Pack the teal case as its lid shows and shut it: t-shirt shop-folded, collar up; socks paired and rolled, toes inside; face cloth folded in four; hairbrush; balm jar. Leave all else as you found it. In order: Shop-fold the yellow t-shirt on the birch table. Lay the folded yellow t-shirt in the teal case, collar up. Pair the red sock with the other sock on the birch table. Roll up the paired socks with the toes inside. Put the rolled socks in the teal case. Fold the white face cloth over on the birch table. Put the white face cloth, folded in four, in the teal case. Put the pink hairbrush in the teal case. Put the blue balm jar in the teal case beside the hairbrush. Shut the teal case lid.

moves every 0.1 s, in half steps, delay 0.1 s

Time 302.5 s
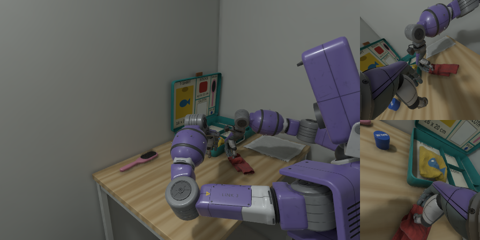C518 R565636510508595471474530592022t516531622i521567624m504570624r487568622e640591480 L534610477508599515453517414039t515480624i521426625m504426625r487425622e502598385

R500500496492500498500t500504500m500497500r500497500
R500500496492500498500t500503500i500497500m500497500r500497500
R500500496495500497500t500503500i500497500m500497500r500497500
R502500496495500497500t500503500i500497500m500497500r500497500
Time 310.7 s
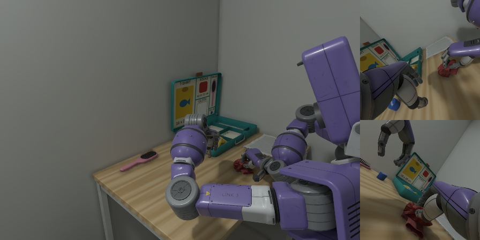C518 R572629481482574565481433572002t515540623i521557625m504557625r487553622e634575477 L534610477508599515453517414039t515480624i521426625m504426625r487425622e502598385

R501514494499498502500e497506501
R500512496499498502500
R500508496
R501504498
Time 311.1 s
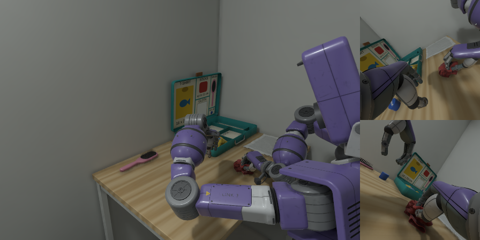C518 R572632479480574564481433572002t515540623i521557625m504557625r487553622e633577477 L534610477508599515453517414039t515480624i521426625m504426625r487425622e502598385

hold
hold
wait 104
R500500500494500499500
R501500498487500496500t500503499i500497499m500499500r500502500
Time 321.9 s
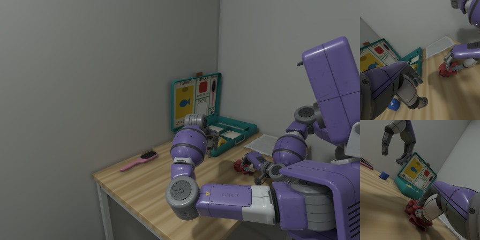C518 R572632479480575563480434572002t515540623i521557625m504557625r487553622e634577477 L534610477508599515453517414039t515480624i521426625m504426625r487425622e502598385

R501498498482500496500t500497501i500501500m500501500r500506500
R501498498482500496500t500493501i500503500m500503500r500508500
R499498497481500493500t500491501i500505500m500505500r500508500
R500498496481502493500t500494501i500503501m500503501r500504500e517488506
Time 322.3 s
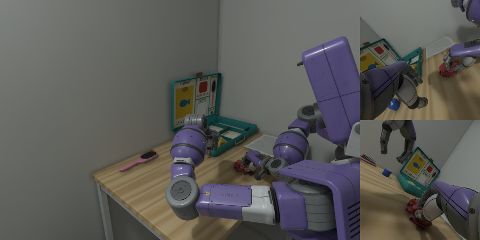C518 R572632479482582555479443579007t515537624i521559625m504559625r487558622e637576478 L534610477508599515453517414039t515480624i521426625m504426625r487425622e502598385

R502498496480502495500t500495500i500504500m500503500r500504500
R502498496479500494500t500497500m500503500
R502498496478500491500t500497500i500504500m500504500r500504500
R501500494478500491500t500498500
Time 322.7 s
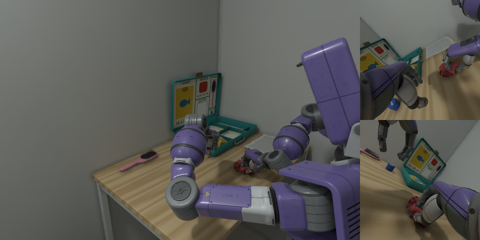C518 R573632477487590542477456587019t515530624i521564625m504564625r487564622e641575479 L534610477508599515453517414039t515480624i521426625m504426625r487425622e502599385

R501500494478500491500t500496500i500504500m500504500r500504500
R501500494477500493500t500497500i500502500m500502500e512492499
R503500495480502495500t500496500i500504500m500504500r500504500
R503498495483502494500i500502500m500502500
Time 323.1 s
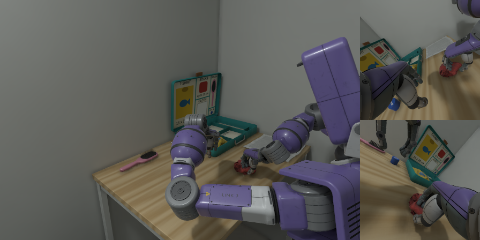C518 R573632475493597524475475593027t515526624i521568625m504568625r487569622e645573480 L534610477508599515452517414039t515480624i521426625m504426625r487425622e502597384

R501502494485500495500t500496500i500504500m500504500r500504500
R500498496486498497500i500502500m500502500r500502500
R502498496488500496500t500496500i500504500m500504500r500503500
R502498496490500497500i500502500m500502500
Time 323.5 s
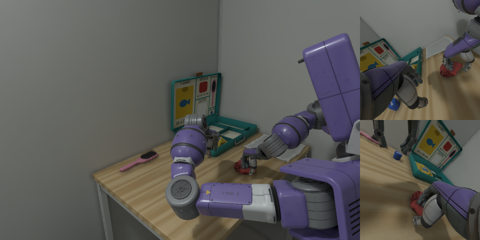C518 R574632474496599514474485595035t515522624i521572625m504572625r487573622e646573480 L534610477508599515453517414039t515480624i521426625m504426625r487425622e502597384

R500500496490500497500t500496500i500504500m500503500r500504500
R502500496492500498500m500502500
hold
hold
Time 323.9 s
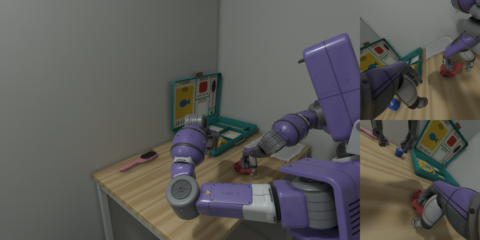C518 R574632473498600507474493596043t515518624i521576625m504576625r487577622e647574480 L534610477508599515453517414039t515480624i521426625m504426625r487425622e502597384

hold
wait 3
R500492500498500499500m500501500 Le498512504
R500486500496500498500t500499500i500501500r500501500
R499484502496500498500m500501500
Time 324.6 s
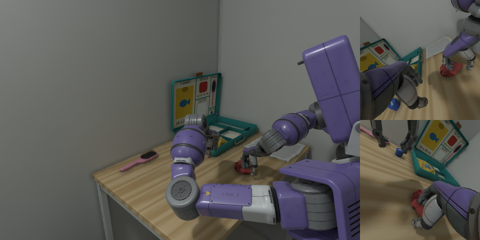C518 R574631472499600506474494596044t515517624i521577625m504577625r487577622e648574481 L534611477508599515453517414039t515480624i521426625m504426625r487425622e502599385

R498480504496500500500t500497500i500502500m500503500r500503500
R498484504i500502500
R499484506496500498500i500502500
R498484508t501497500i500503500m500503500r500503500
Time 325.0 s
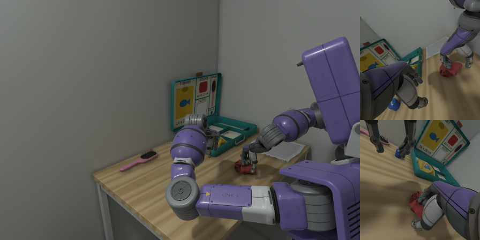C518 R574627473499600504474496596049t514515624i521579625m504579625r487580622e648573481 L534610477508599515453517414039t515480624i521426625m504426625r487425622e502599385

R496484512498500499500m500502500r500502500
R496486516t500495500i500504500m500504500r500504500
R495488520497500501500t500498500i500502500m500502500r500502500
R495490520t500495500i500505500m500504500r500505500
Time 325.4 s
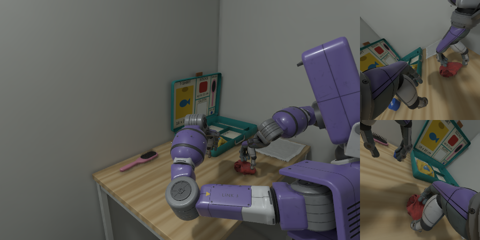C518 R573624476500600502474498596057t515511624i521583625m504583625r487584622e650571481 L534610477508599515453517414039t515480624i521426625m504426625r487425622e502599385

R495492520498500499500t500498500i500502500m500502500r500502500
R495492520t500495500i500504500m500504500r500504500
R496494518498500499500t500497500
hold
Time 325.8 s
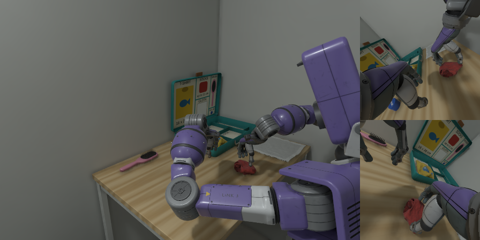C518 R572622481500600500474500596066t515506624i521587625m504587625r487588622e650571481 L534610477508599515453517414039t515480624i521426625m504426625r487425622e502599385

hold
R500500500
hold
Rt500498500i500502500m500502500r500502500
R499502502500504500500
R500502504500506500500t500498500i500502500
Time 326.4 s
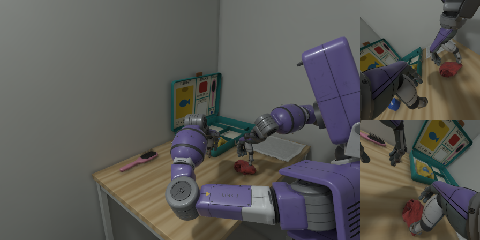C518 R572622481500600500475500597070t515505624i521589625m503589625r487590622e650571481 L534610477508599515453517414039t515480624i521426625m504426625r487425622e502599385

R499504506500506500500t500497500i500503500m501503500r501503500
R499506506500506500500i500502500
R499508506500508500500t500496500i500504500m500504500r500504500
R500508504500508500500t500498500i500502500m500502500r500502500
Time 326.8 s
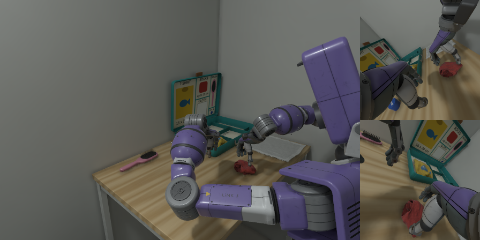C518 R572623483500600500480500598076t515501624i521592626m504592625r488593622e649572481 L534610477508599515453517414039t515480624i521426625m504426625r487425622e502599385

R500510504500510500500t500495500i500505500m500505500r500505500e494500499
R500514504500510500500t500497500i500502500m500503500r500502500e494500499
R498514504500508500500t500495500i500504500m500505500r500504500
R499516502502506501500i500503500
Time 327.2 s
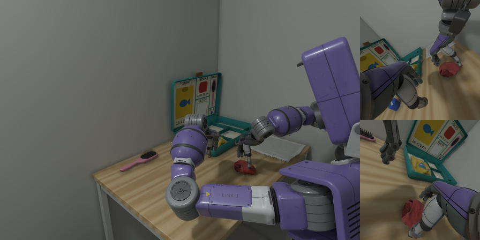C518 R572626483500600500486500599084t515497624i521596626m504596626r488597622e648572480 L534610477508599515453517414039t515480624i521426625m504426625r487425622e502599385

R500518500502504501500
R500522500
R500522500
R500524500500502500500
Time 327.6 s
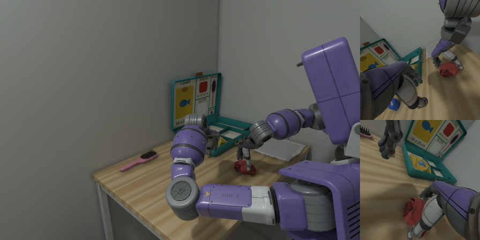C518 R572630484500600501488499599090t515494624i521599626m504599626r488599622e647574481 L534610477508599515453517414039t515480624i521426625m504426625r487425622e502599385

R500524500502502501500
R500524500
R500522500
R500520500
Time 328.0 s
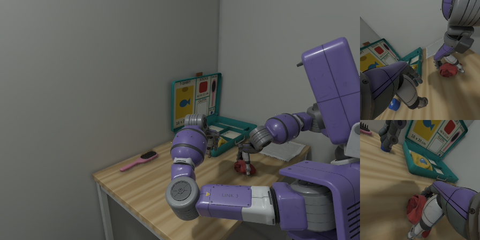C518 R572635484499600501489499599090t515494624i521599626m504599626r488599622e646577481 L534610477508599515453517414039t515480624i521426625m504426625r487425622e502599385

R500514500501502498500
hold
hold
hold
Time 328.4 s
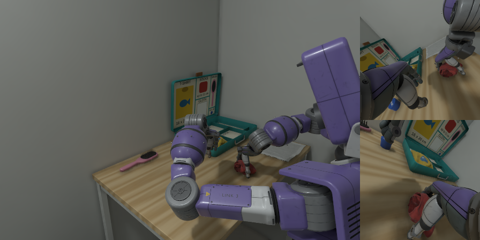C518 R572637484500600502490498599089t515495624i521599626m504599626r488596622e646579481 L534610477508599515453517414039t515480624i521426625m504426625r487425622e502599385

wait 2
Rt500502500r500496499
Rt500506501i500497500m500499500r500495499
Rt500503500i500498500m500498500r500500499
Rt500502500m500499500r500499500
Rt500506501i500498501m500498500r500498500
Rt500512501i500494501m500496500r500496501
Rt500509501i500495501m500497500
Rt501508500i500496500m500498500
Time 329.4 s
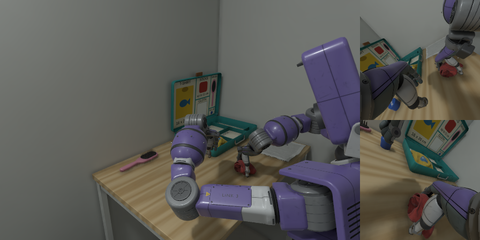C518 R572637483500600502490498599075t515504625i521593627m504595625r488593622e646579481 L534610477508599515453517414039t515480624i521426625m504426625r487425622e502599385

Rt501507500i500497500m500498500r500498500
Rt501507500i500497500m500497500
Rt500507500i500497500m500496500r500497500
Ri500497500r500497500
Rt500506499i500497499m500497499r500496500
Rt500506499i500497499m500497500
Rt500507499i500495499m500495500r500495500
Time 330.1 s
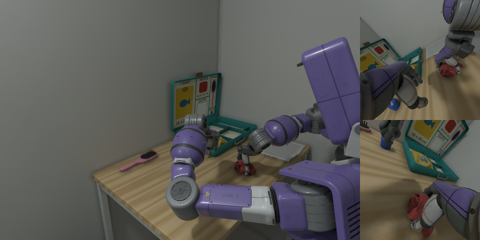C518 R572637483500600501490499599061t515512625i521586626m504590625r488588622e646579481 L534610477508599515453517414039t515480624i521426625m504426625r487425622e502599385

Rt500508499i500493500m500493500r500493500
Rt500509499i500493500m500493500r500493500
Rt501508499i500493500m500493500r500493500
Rt501508499i500494499m500493500r500494500
